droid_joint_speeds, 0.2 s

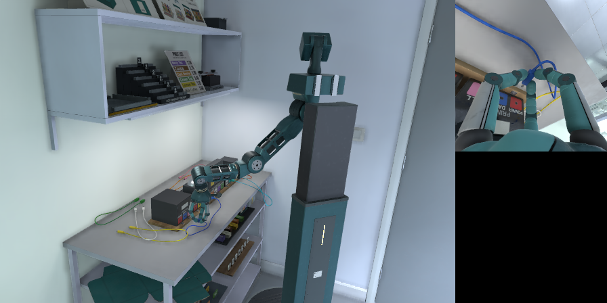R joints -89 40 49 -27 -104 -60, 119 495 889, -12 11 -99, -83 54 16, 13, tips 0 -16 152, 13 8 152, -12 7 151. Torso joints 772. Base. Camera -1224 914 1671, 88 -36 -30, -37 -93 4

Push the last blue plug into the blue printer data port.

[0.01, 0.09, -0.51, -0.02, 0.45, -0.02, 1.00, 0.000, 0.000, 0.000, 0.000, 0.000, 0.000, 0.000, 0.000, 0.000, 0.000, 0.000, 0.000, 0.00]
